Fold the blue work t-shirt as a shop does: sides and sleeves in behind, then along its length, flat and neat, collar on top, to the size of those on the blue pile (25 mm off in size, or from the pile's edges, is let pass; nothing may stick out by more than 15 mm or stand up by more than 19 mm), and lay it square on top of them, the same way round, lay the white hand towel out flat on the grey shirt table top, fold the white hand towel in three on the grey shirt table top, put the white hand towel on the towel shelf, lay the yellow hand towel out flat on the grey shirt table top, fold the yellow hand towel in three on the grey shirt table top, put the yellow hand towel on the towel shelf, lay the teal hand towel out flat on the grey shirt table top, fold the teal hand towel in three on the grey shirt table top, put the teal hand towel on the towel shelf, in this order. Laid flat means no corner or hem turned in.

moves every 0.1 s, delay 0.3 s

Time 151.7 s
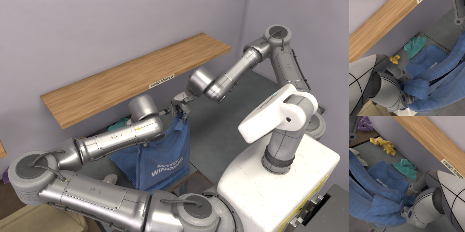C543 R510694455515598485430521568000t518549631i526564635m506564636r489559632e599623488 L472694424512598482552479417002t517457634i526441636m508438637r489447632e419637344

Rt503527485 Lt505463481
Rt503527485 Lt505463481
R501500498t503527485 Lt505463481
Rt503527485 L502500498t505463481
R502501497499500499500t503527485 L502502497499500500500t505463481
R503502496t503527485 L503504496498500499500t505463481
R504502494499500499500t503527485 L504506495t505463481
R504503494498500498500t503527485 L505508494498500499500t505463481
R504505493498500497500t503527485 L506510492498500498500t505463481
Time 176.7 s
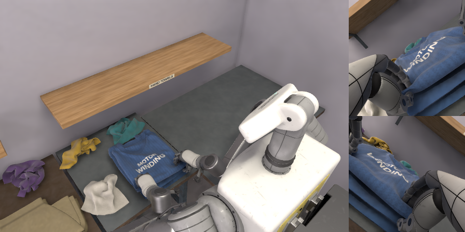C543 R509773455474593525433464565032t515527634i525575635m507576635r489574632e604706478 L469773426481593531549536421007t518453628i524431633m506429633r489428632e436713325

R499500500503500503500t501505500i500496500m500496500 L500501499503500502500t499495499i500508498
R499501501503500504500t500507499m500499500r500496500 L500502499504500503500t499494498i500508498m500505499r500504499
R499502501504500504500t502522494i499490497m500495498r500496500 L500502500505500503500t499493498
R500503501505500505500t504536487i498482494m500490497r500496500 L499502500505500503500t499493498i499508498
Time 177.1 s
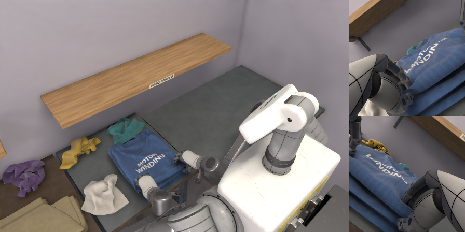C543 R508773454470591528435459564028t515528634i525572635m507572635r489571632e604707477 L469773427478591535548541422006t518454630i524434634m507431634r489432632e437715324

R499503502505500505500t504535485i498482493m499490496r500497499 L499502501505500503500t500488495i499511496m499506498r500502500
R500502501505500505500t502524488i498484494m499491497r500497500 L500502500506500504500t500487495i499512496m499507498r500503500e503504501
R501502501505501506500t502523489i497483494r500497500 L500502500507500504500t501482492i498516495m500508498
R502502500506501507500t502524489m500490497r500497500 L499502500507500505500t501481491i498516494m500508497
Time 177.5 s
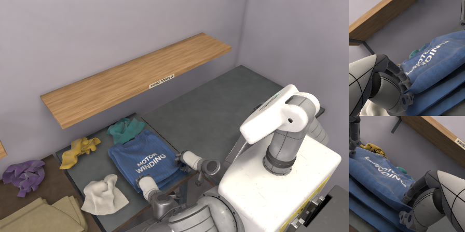C543 R508773455464587533438451561006t518544631i525565634m507567634r489567632e605709475 L468773427474587541546548425004t518454630i524434634m507433634r489434631e438717323

R502502500507500507500t502524488i497482493r500496499e498507494 L499502500508500505500t502478489i498519493m500510496r500503499
R501503500507500507500t502525488i498481493m500489496e497507494 L500502500509500506500t502479490
R501502500506500506500t502523489r500496500e498506495 L500502500507500504500t501480490i497518493
Rt502522490i499482494m500490497 Lt501481491r500503500
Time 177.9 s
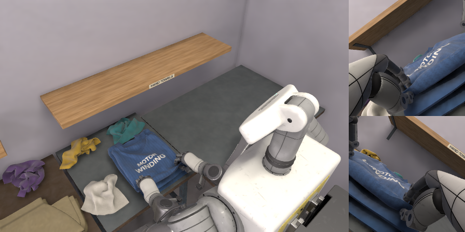C543 R507773455457581540442441557005t518545631i524565634m506566634r489565632e605713473 L468773428469581549542558431002t518452630i525434635m506434635r489436632e440719322

Rt502521491 Lt501483492i497517494m499509497
Rt502521490m499490496r500497499 Lt501482492
Rt502525488i497481492m499489495r500496499 Lt502477489i498521492m500510496r500503499
Rt503526488i496480492m499488495 Lt502476487i498522491m500511495
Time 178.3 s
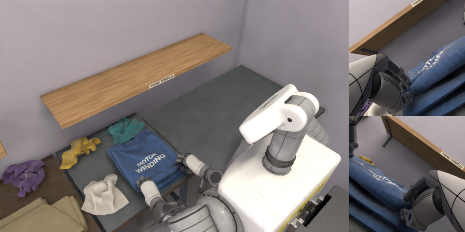C543 R507773456452575545446434553004t518545631i525565635m507565635r488563633e604714472 L468773428466576556540565435002t518452630i524434635m506434635r489437632e441720322

Rt503527487i496479492 Lt502476487r500503499
Rt503528486i497479491 Lt502476487
Rt503528486i498478491m500487495r500496499 Lt502476487
Rt503528486 Lt502476487
Rt503529486 Lt502476487r500503499
Rt503529485i499477490 Lt502476487
Rt503529485 Lt502476487
